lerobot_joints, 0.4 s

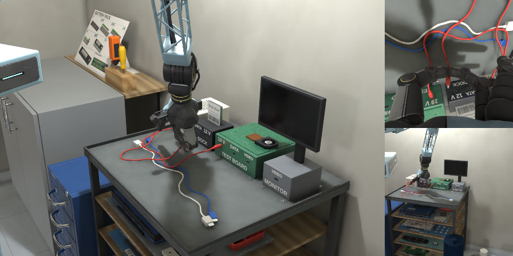R joints -34 64 32 105 -61 18 -40, 343 599 52, -11 22 -97, -83 51 21, 0, tips 0 -12 158, 30 112 167, 0 8 160, -30 112 167. Torso joints 679. Base. Camera 1010 -476 676, -46 79 -41, 86 51 0
{"j1.pos": -34.2, "j2.pos": 64.5, "j3.pos": 32.5, "j4.pos": 105.0, "j5.pos": -61.4, "j6.pos": 17.9, "j7.pos": -40.2, "grip.pos": 0, "thumb_x.pos": 0.0, "thumb_y.pos": -12.1, "thumb_z.pos": 157.6, "index_x.pos": 30.3, "index_y.pos": 112.5, "index_z.pos": 166.6, "middle_x.pos": 0.0, "middle_y.pos": 7.6, "middle_z.pos": 160.0, "ring_x.pos": -30.3, "ring_y.pos": 112.3, "ring_z.pos": 166.5, "t1.pos": 679.3, "forward.pos": 0.0, "left.pos": 0.0, "turn_left.pos": 0.0}

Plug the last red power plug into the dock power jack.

{"j1.pos": -31.1, "j2.pos": 69.3, "j3.pos": 38.5, "j4.pos": 101.3, "j5.pos": -61.4, "j6.pos": 22.7, "j7.pos": -51.5, "grip.pos": 0, "thumb_x.pos": 0.0, "thumb_y.pos": -3.1, "thumb_z.pos": 152.6, "index_x.pos": 30.3, "index_y.pos": 109.9, "index_z.pos": 167.7, "middle_x.pos": 0.0, "middle_y.pos": -7.0, "middle_z.pos": 150.6, "ring_x.pos": -30.3, "ring_y.pos": 110.1, "ring_z.pos": 167.8, "t1.pos": 679.4, "forward.pos": 0.1, "left.pos": 0.0, "turn_left.pos": 0.0}
